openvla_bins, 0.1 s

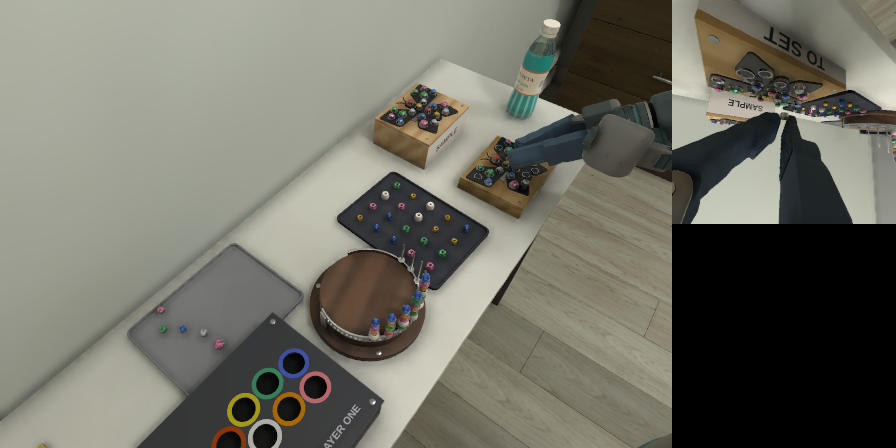R 284 -105 712, -85 19 50, -28 64 -72, 7. Base. Camera 565, 0 -63 -78

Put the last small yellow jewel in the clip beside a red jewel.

132 128 129 127 129 128 22 128 128 128
